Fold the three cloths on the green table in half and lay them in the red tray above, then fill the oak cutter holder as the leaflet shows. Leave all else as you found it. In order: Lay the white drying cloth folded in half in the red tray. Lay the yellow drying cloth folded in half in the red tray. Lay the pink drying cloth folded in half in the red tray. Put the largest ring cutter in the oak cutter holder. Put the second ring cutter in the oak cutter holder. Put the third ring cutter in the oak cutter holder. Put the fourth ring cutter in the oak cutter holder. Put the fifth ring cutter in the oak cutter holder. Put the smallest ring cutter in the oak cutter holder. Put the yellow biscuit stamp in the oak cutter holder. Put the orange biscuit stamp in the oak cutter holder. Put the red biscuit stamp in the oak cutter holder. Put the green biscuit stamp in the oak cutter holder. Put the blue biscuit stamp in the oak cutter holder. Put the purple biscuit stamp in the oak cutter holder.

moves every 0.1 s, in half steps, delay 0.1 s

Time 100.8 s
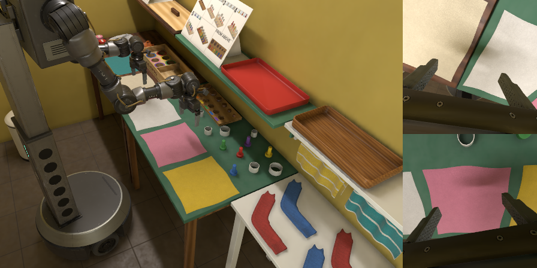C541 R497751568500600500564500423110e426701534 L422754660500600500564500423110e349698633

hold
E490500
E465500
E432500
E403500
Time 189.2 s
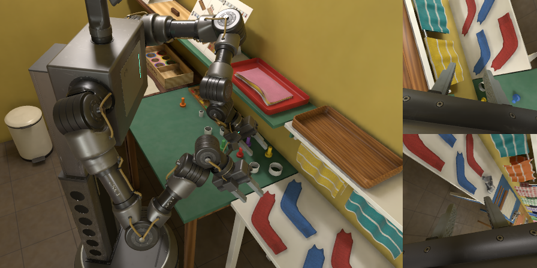C541 R549695404568572486570431485050e466712386 L560695455568572485429569515050e529609512

R498542500e502544500 L498542500e500542500
R498546500e500546500 L500546500e500546500
R500546500e500546500 L500546500e500546500
R500546500e500546500 L500546500e500546500
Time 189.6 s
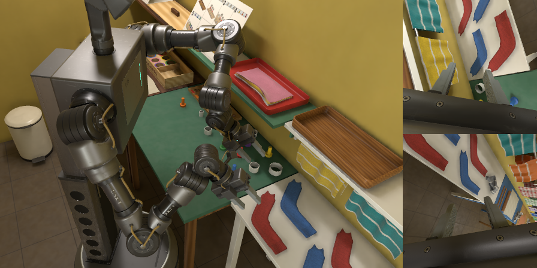C541 R549704404568572486570431485050e466722386 L560704455568572485429569515050e529619512

R500542502e502544502 L500544500e500544500
R500544500e500544502 L500544500e500544500
R500542500e500544500 L500542500e500542500
R500540500e502542500 L498540500e500540500
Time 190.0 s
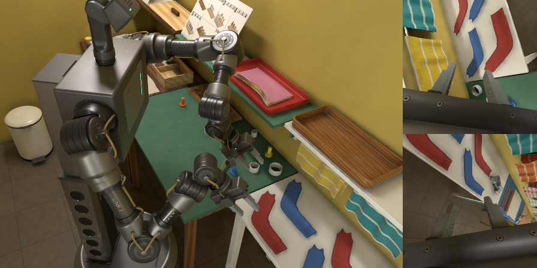C541 R549713404568572486570431485050e466731387 L560713455568572485429569515050e529628512

R500532500e508538501 L498532500e498534502
R500520500e510528501 L500520500e498524502
hold
hold
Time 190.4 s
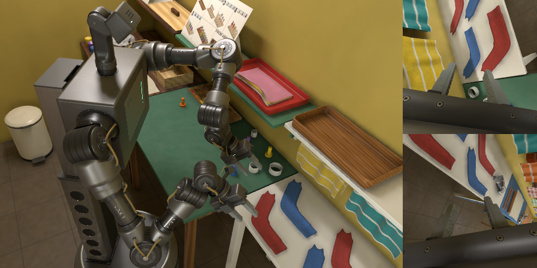C541 R549720404568572486570431485050e468738387 L560720455568572485429569515050e529635512

hold
hold
hold
hold
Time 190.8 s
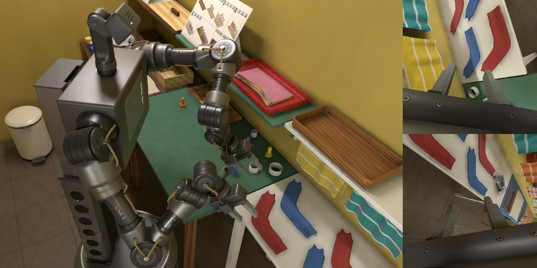C541 R549720404568572486570431485050e468738387 L560720455568572485429569515050e529635512

E512498
E538495
E572490
E601486
E617484
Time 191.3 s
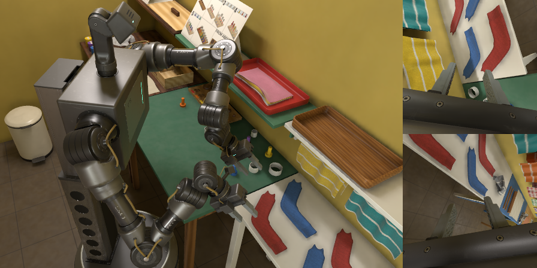C541 R549720404568572486570431485050e468739387 L560720455568572485429569515050e529635512

E615484
E595487
E561491
hold
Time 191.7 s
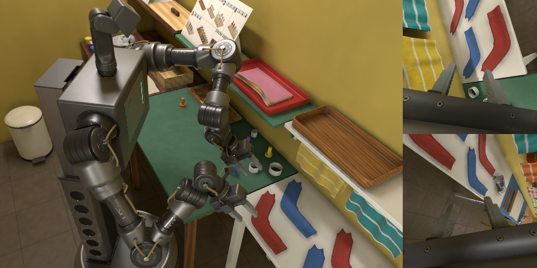C541 R549720404568572486570431485050e468739387 L560720455568572485429569515050e529635512

hold
hold
hold
hold
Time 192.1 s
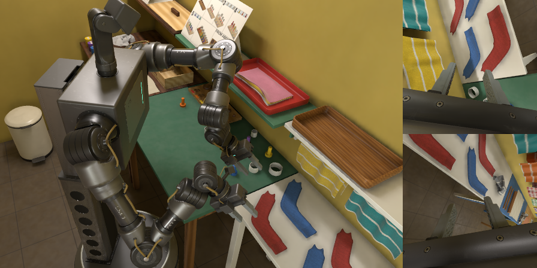C541 R549720404568572486570431485050e468739387 L560720455568572485429569515050e529635512

hold
L502506501496494502500
L502514501491486506503
L503524502487478508500
L505530503483474510505
L505534503480472511500
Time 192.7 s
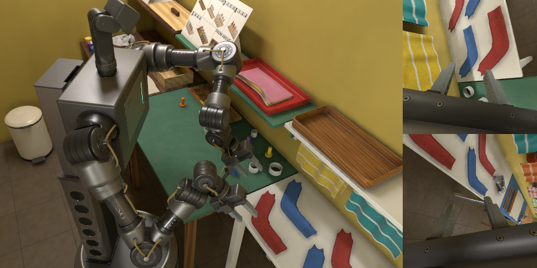C541 R549720404568572486570431485050e468739387 L560723456566574488426567503056e530639512

L506534502480470511500
L504534501480470511500
L504532501480470511505
L505532503480470511500
